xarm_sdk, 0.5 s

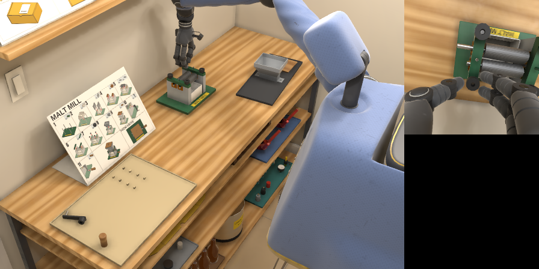R 949 -615 149, 0 1 -100, -7 100 1, 27, tips 0 -25 177, 15 24 179, -15 24 178. Base. Camera -146 1031 1297, 41 -67 -63, -85 -53 1
arm.set_servo_cartesian([949.4, -615.1, 149.3, 179.5, 0.0, -175.7])
arm.set_gripper_position(149)
arm.move_thumb(0.0, -25.1, 176.9)
arm.move_index(15.2, 24.4, 178.6)
arm.move_middle(-15.2, 23.9, 178.3)
base.move(0.0, 0.0, 0.0)

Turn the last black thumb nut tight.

arm.set_servo_cartesian([952.0, -613.8, 149.4, 179.9, 0.3, -120.1])
arm.set_gripper_position(148)
arm.move_thumb(0.0, -25.0, 177.0)
arm.move_index(15.2, 24.5, 178.6)
arm.move_middle(-15.2, 23.8, 178.3)
